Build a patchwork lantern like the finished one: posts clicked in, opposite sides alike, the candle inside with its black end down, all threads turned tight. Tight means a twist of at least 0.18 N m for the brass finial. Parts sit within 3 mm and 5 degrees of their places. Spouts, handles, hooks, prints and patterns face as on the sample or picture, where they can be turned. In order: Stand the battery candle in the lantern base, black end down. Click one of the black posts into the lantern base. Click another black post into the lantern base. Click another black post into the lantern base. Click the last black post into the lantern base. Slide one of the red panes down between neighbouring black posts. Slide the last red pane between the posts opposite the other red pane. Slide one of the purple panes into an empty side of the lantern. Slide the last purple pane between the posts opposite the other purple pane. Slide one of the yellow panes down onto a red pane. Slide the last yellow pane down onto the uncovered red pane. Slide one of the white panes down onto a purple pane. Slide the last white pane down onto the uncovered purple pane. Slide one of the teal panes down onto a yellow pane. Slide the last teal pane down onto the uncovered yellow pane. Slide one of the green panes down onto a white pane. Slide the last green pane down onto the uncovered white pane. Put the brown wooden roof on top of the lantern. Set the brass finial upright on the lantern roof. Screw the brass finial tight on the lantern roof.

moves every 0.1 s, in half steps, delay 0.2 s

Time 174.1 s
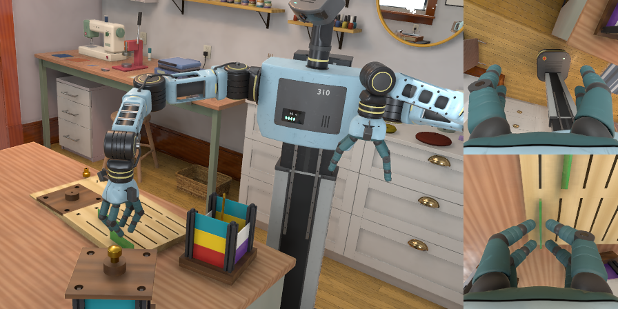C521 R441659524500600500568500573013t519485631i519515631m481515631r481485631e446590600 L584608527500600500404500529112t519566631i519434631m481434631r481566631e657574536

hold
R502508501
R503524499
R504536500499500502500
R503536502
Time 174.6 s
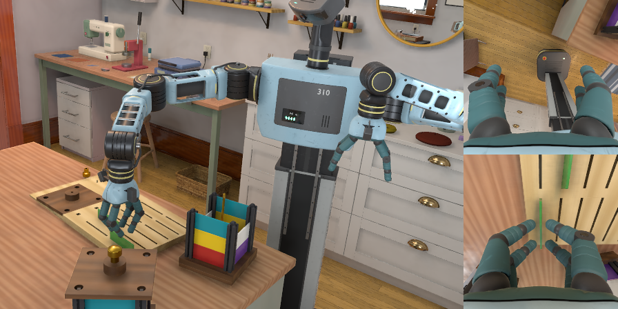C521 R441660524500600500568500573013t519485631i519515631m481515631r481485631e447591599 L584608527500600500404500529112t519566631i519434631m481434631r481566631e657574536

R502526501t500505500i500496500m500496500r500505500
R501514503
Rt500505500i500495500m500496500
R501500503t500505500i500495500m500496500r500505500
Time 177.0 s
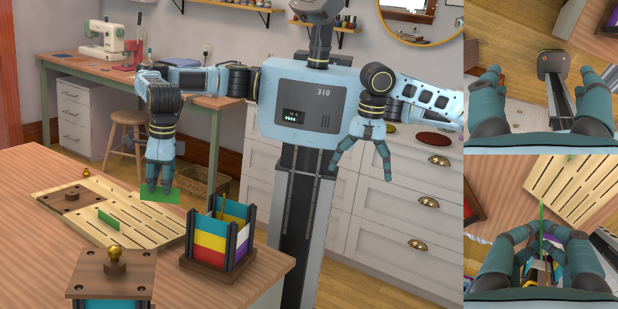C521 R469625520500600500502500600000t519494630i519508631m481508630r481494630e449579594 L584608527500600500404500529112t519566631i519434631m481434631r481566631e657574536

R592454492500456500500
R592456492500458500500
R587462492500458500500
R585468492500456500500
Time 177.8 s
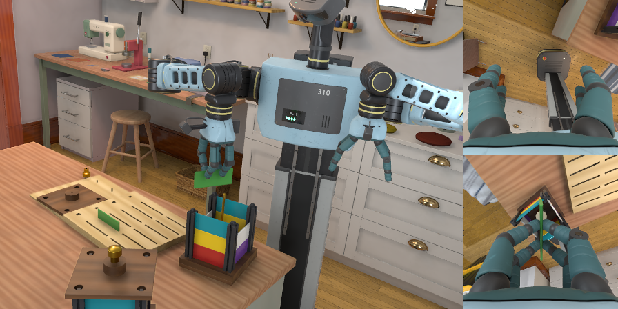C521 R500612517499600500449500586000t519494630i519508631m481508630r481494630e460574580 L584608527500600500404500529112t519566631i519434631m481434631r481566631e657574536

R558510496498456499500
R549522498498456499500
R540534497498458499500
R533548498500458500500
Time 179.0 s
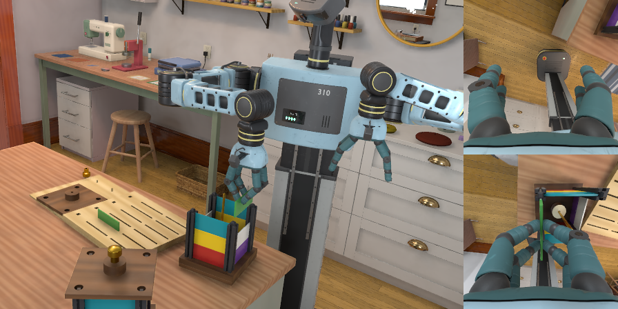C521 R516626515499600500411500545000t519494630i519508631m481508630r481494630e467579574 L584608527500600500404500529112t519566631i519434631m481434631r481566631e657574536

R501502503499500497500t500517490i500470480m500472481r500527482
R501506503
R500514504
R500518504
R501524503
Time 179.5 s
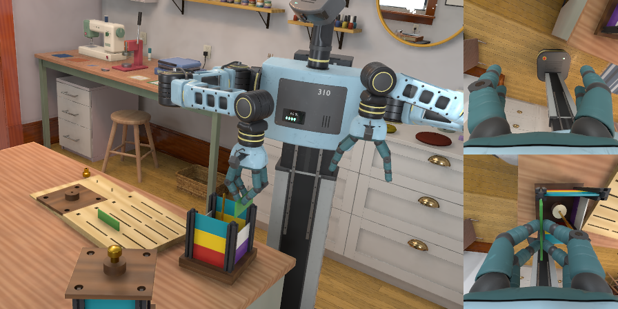C521 R516627515500600500411501545000t519494630i519508631m481508630r481494630e467580574 L584608527500600500404500529112t519566631i519434631m481434631r481566631e657574536

R501530503
R501542503
R501552503
R499548502e501514498
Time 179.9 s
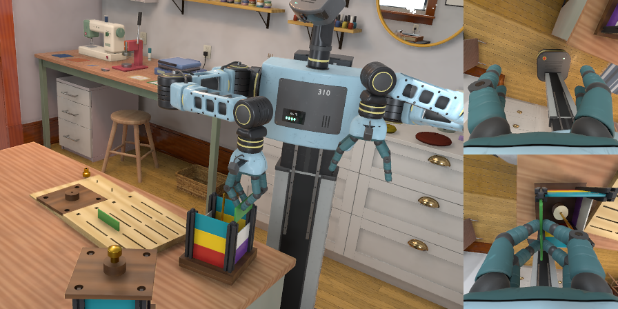C521 R516632515500600500411500545000t519494630i519508631m481508630r481494630e466583574 L584608527500600500404500529112t519566631i519434631m481434631r481566631e657574536

R501536503
hold
R501506503t500513493i500477486m500478487r500521488
Rt500505498i500492496m500492496r500508496
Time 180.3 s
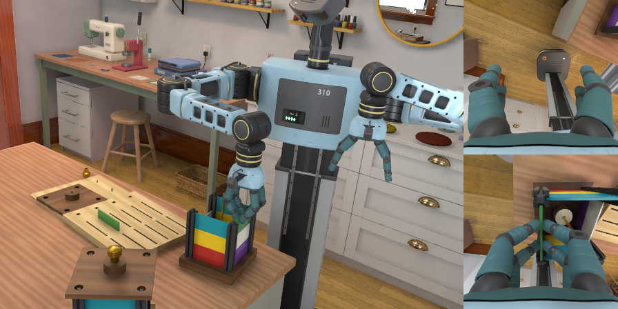C521 R516640515500600500411500545000t519494630i519508631m481508630r481494630e466585574 L584608527500600500404500529112t519566631i519434631m481434631r481566631e657574536

R499502502t500499500i500501500m500501500r500499500
Rt500497500i500503500m500503500r500497500
Rt500495500i500505500m500505500r500495500
Rt500494500i500505500m500506500r500493500
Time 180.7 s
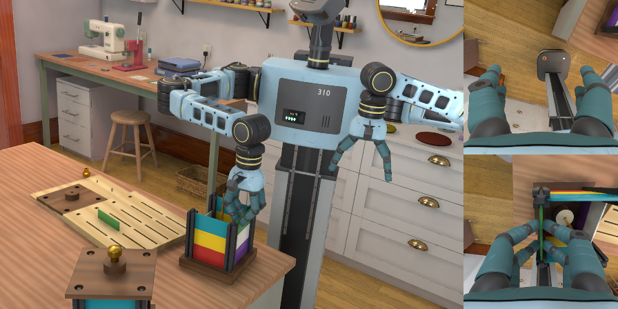C521 R516640515500600500411501545002t519492631i519510631m481510631r481492631e466585574 L584608527500600500404500529112t519566631i519434631m481434631r481566631e657574536

Rt500495500
Rm500502500
R501494503r500499500
R501476503
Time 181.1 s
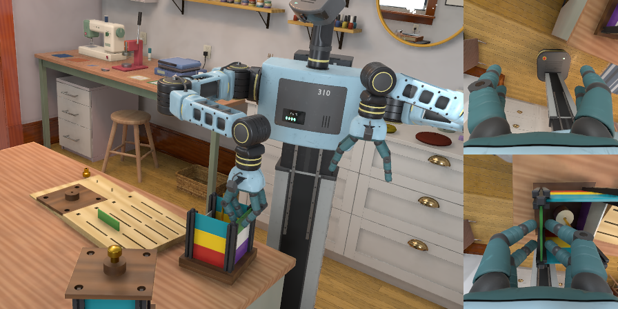C521 R516641515501600500411501545012t519486630i519514631m481515631r481486631e466585574 L584608527500600500404500529112t519566631i519434631m481434631r481566631e657574536

R501452503500502500500
R495428504500514500500
R489418508500528500500
R480424512500538500500
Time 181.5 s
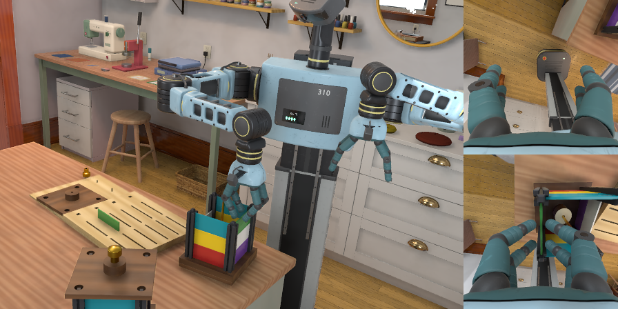C521 R516635515501600500411501546013t519486630i519515631m481515631r481485631e466583574 L584608527500600500404500529112t519566631i519434631m481434631r481566631e657574536

R469438515500542500500
R460456519502544501500
R450468520502544501500t500499500r500499500
R443482523502544501500
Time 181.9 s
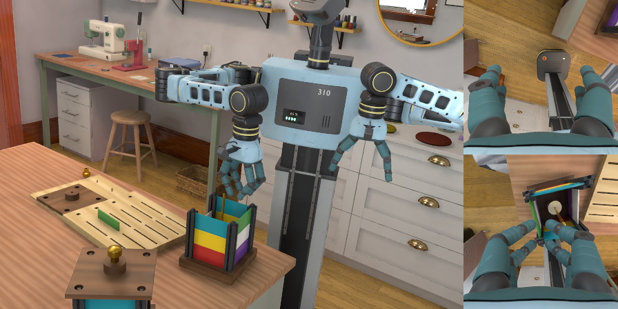C521 R512622517501600499424501565013t519486630i519515631m481515631r481486631e464578576 L585608527500600500404500529112t519566631i519434631m481434631r481566631e657574536

R439490527500544500500
R432500531500544500500
R428508531500544500500
R422516532502544501500
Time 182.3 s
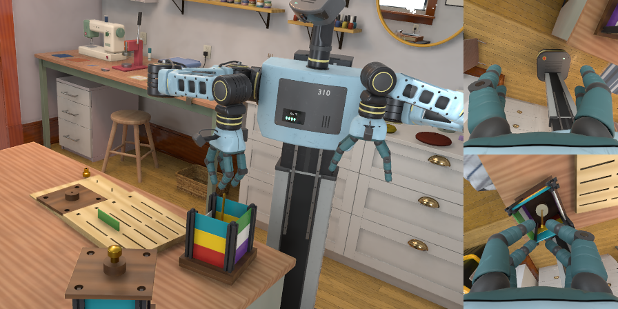C521 R500619521500600499448501585013t519485630i519515631m481515631r481485631e456577584 L584608527500600500404500529112t519566631i519434631m481434631r481566631e657574536

R420522533502542501500
R418530536502542501500
R415534537500544500500
R410540537500544500500
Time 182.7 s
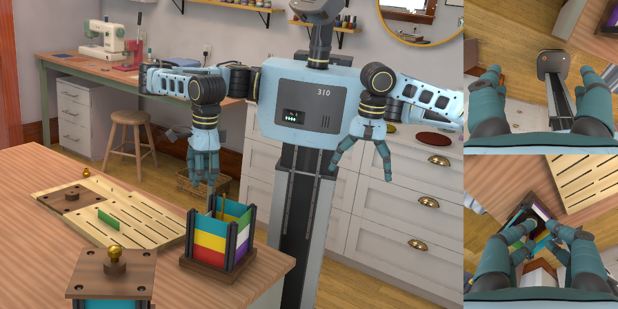C521 R487622526500600500470500595014t519485630i519515631m481515631r481485631e451578591 L584608527500600500404500529112t519566631i519434631m481434631r481566631e657574536

R408544538500544500500
R407546539502542501500
R407548539502542501500
R407548539499544502500e482510556
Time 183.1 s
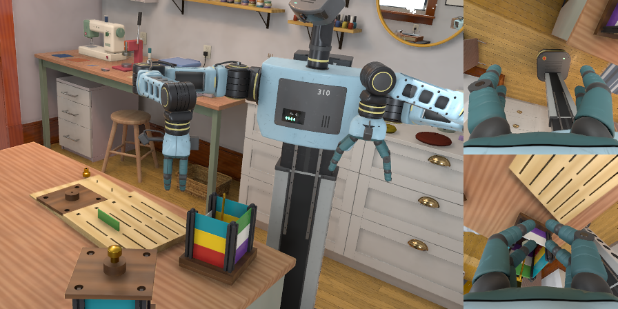C521 R471630532501600499497501600014t519485630i519515631m481515631r481485631e445582603 L584608527500600500404500529112t519566631i519434631m481434631r481566631e657574536

R409550540499544502500e486506554
R409550539499544502500
R412550538500544500500
R413552536500544500500
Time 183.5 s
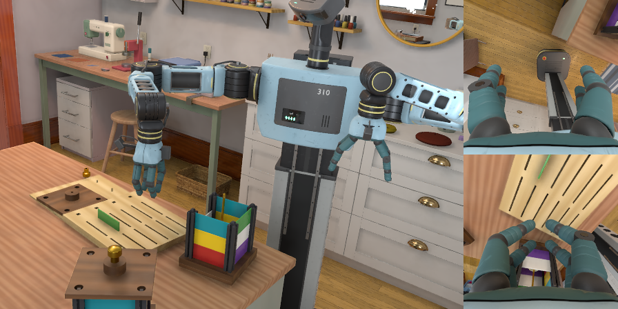C521 R452640540500600499528500596014t519485630i519515631m481515631r481485631e441584617 L584608527500600500404500529112t519566631i519434631m481434631r481566631e657574536

R413554536502542501500
R416556535501542503500
R425554531501542503500
R444550526499536502500
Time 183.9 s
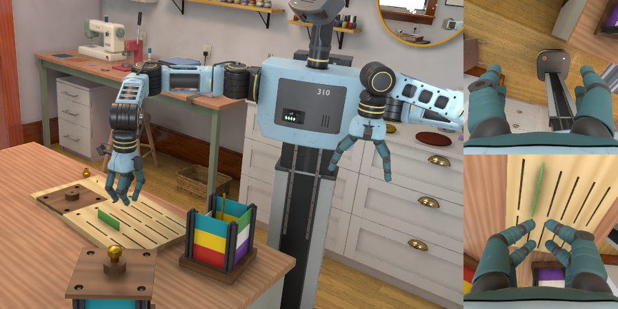C521 R435650546501600500553500585014t519485630i519515631m481515631r481485631e440586623 L584608527500600500404500529112t519566631i519434631m481434631r481566631e657574536

R465540517499526502500
R483524509499514502500
hold
hold
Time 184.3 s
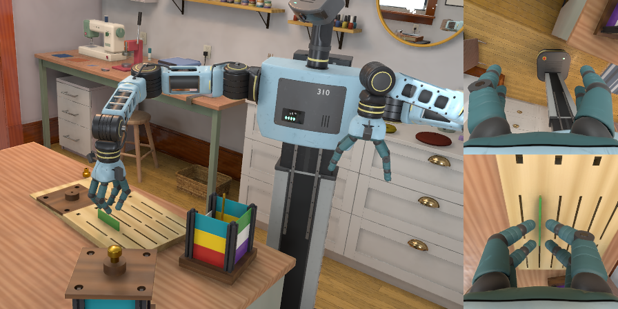C521 R427659550500600500567500574014t519485630i519515631m481515631r481485631e440588624 L584608527500600500404500529112t519566631i519434631m481434631r481566631e657574536

hold
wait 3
R504498500
hold
hold
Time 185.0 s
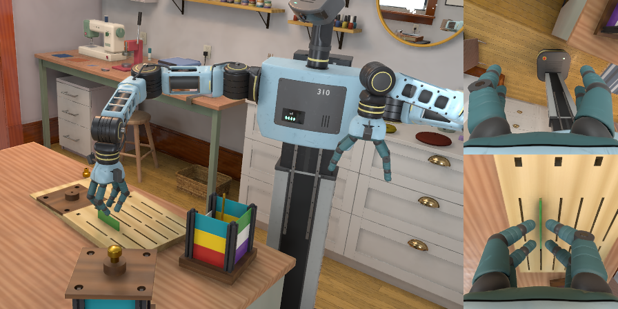C521 R427659550500600500568500573014t519485630i519515631m481515631r481485631e440588624 L584608527500600500404500529112t519566631i519434631m481434631r481566631e657574536

hold
R502516501
R502532501
R501538503
R501530503500502500500t500503500i500495500m500496500r500504500
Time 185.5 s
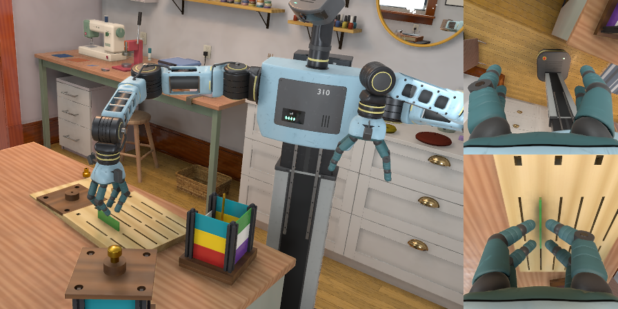C521 R427659550500600500568500574014t519485630i519515631m481515631r481485631e440588624 L584608527500600500404500529112t519566631i519434631m481434631r481566631e657574536

R502518501
Rt500503500i500495500r500504500
R503502502500500500500t500504500i500495500m500496500r500504500
Ri500495500m500496500r500504500
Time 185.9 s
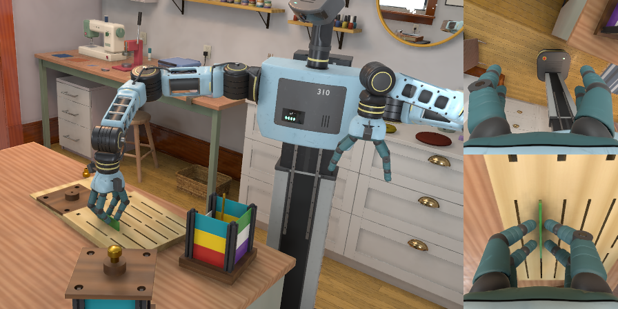C521 R427666550500600500568500573008t519487630i519511631m481512631r481487631e441590623 L584608527500600500404500529112t519566631i519434631m481434631r481566631e657574536

Rt500503500i500495500r500504500
Rt500504500i500499500m500496500r500505500
Rt500499500m500496500r500499500
R502494501t500506497i500488494m500490495r500511495
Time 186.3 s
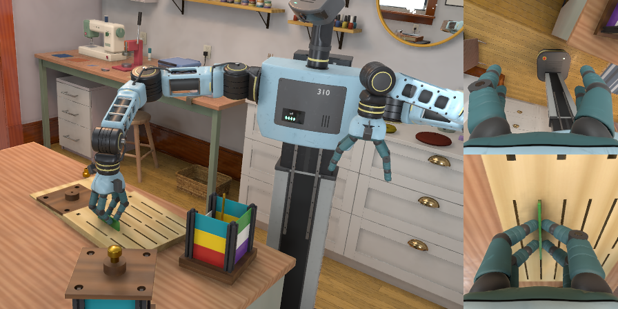C521 R427666550500600500568500573001t519490631i519508632m481509631r481490631e441590623 L584608527500600500404500529112t519566631i519434631m481434631r481566631e657574536

R501476503t500513493i500476486m500479488r500522488
R502454501500502500500t500520489i500469479m500472481r500531480
R513438498500510500500i500471481
R527432492500522500500t500518490r500529481
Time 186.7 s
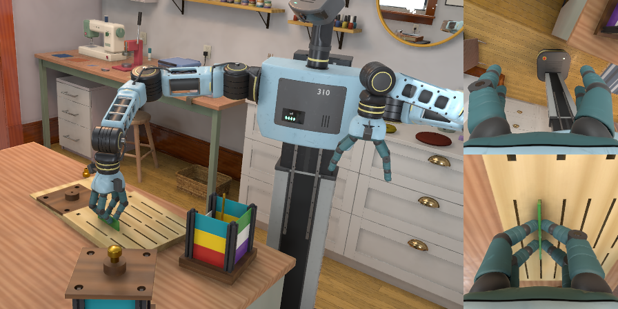C521 R427664550500600500568500573000t519491630i519506631m481506630r481492631e440589623 L584608527500600500404500529112t519566631i519434631m481434631r481566631e657574536

R545434486500532500500
R559438480500540500500
R573442477500542500500
R579446473500544500500e501486473
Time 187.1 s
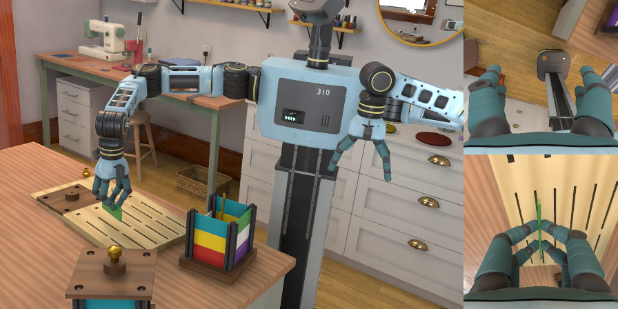C521 R431653548500600500576500565000t519492630i519506630m481506630r481492631e440587624 L584608527500600500404500529112t519566631i519434631m481434631r481566631e657574536

R584448474501544498500e502486469
R585450472501544498500e504486461
R587452471501542498500
R588454469500542500500
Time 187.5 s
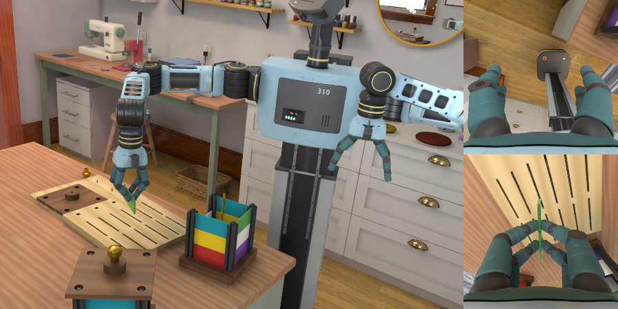C521 R444644544500600500591501542000t519492630i519506630m481506630r481492631e440585621 L584608527500600500404500529112t519566631i519434631m481434631r481566631e657574536

R590456470500544500500
R589456472501544498500
R589458472499544497500
R587460471498542499500
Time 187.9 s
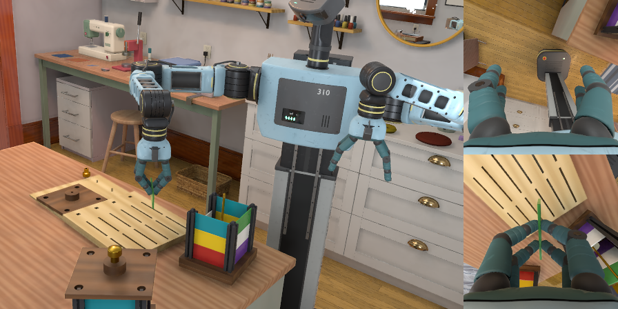C521 R462634537499600500599501512000t519492630i519506630m481506630r481492631e442583610 L584608527500600500404500529112t519566631i519434631m481434631r481566631e657574536

R586464473500544500500
R584466474500544500500
R579472473501544498500e527484444
R573480477499542497500e527482451
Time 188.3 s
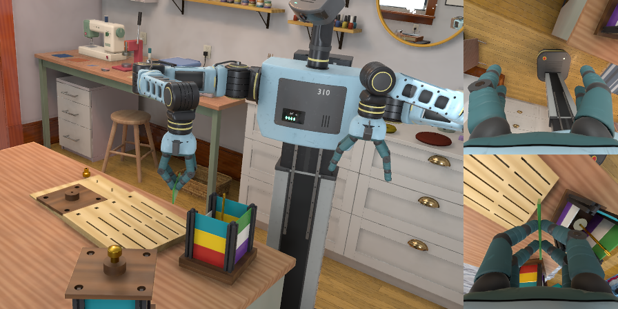C521 R476628533499600500599501489000t519492630i519506630m481506630r481492631e445581602 L584608527500600500404500529112t519566631i519434631m481434631r481566631e657574536

R558496482498538499500e522492462
R541506489498532499500e518498471
R522508494e509504484
Re505506491
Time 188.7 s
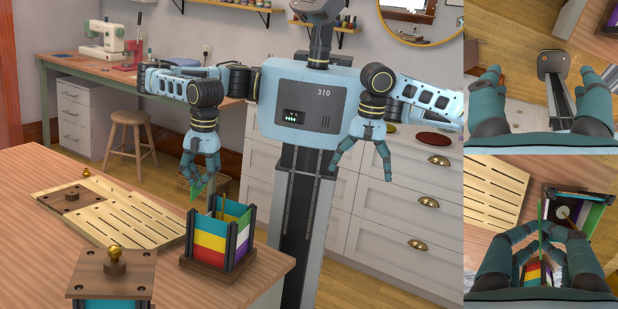C521 R490625527500600500592500460000t519492630i519506630m481506630r481492631e450578592 L584608527500600500404500529112t519566631i519434631m481434631r481566631e657574536

R502500501
R501502503500500500500
hold
hold
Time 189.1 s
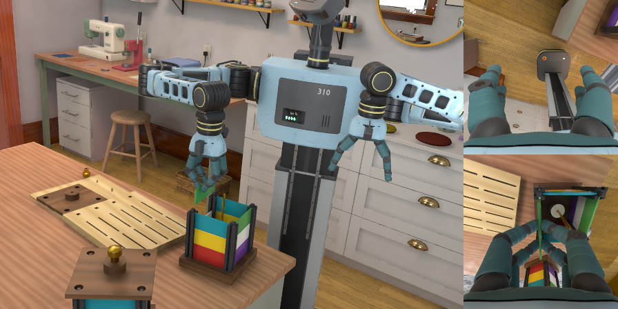C521 R492626527500600500589500455000t519492630i519506630m481506630r481492631e451579591 L584608527500600500404500529112t519566631i519434631m481434631r481566631e657574536

R501502503500502500500
R501506503
R501512503499502502500
R501518503
R501524503
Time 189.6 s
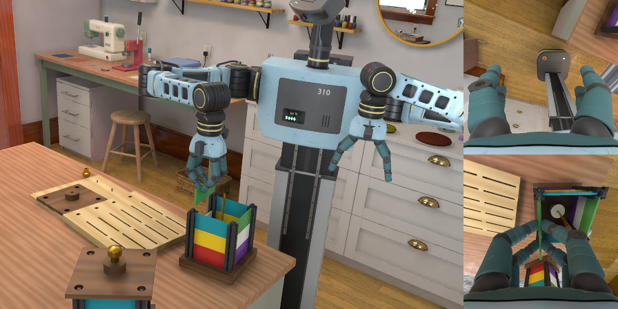C521 R492626527500600500589500455000t519492630i519505630m481506630r481492631e451579591 L584608527500600500404500529112t519566631i519434631m481434631r481566631e657574536

R499530502
R499542502
R501552503
R501548503
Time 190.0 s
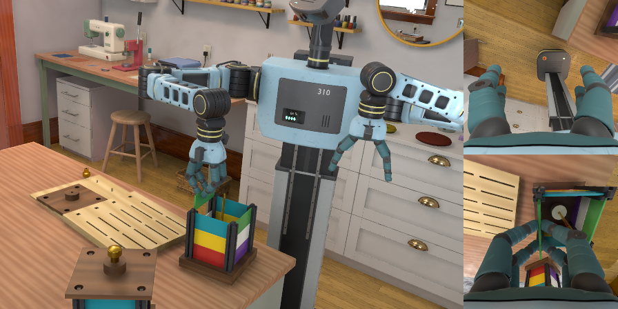C521 R492631527499600500589501454000t519492630i519506630m481506630r481492631e451581591 L584608527500600500404500529112t519566631i519434631m481434631r481566631e657574536

R501534503
R501518503
Rt500513493i500478487m500479487r500523486
R501502503t500505498i500492496m500492496r500508496
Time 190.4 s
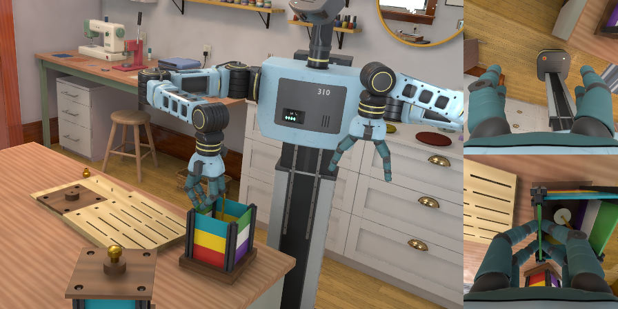C521 R492640527499600500589501454000t519492630i519506630m481506630r481492631e451585591 L584608527500600500404500529112t519566631i519434631m481434631r481566631e657574536

R501502503t500499500i500501500m500501500r500499500
Rt500497500i500503500m500503500r500497500
Rt500496500i500504500m500504500r500496500
hold
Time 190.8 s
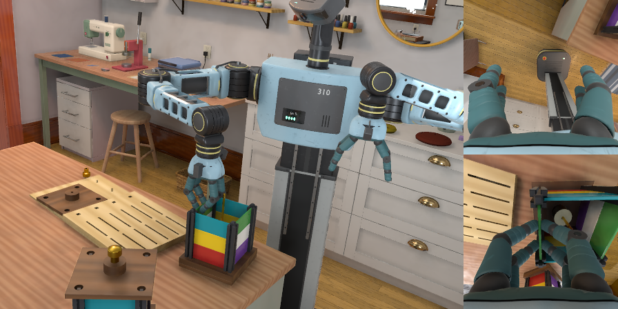C521 R492640527499600499589500454001t519490630i519507631m481508630r481491631e450585592 L584608527500600500404500529112t519566631i519434631m481434631r481566631e657574536

Rt500499500i500502500m500502500
Ri500504500m500503500r500498500
Rt500499501i500504500m500503500r500498500
hold
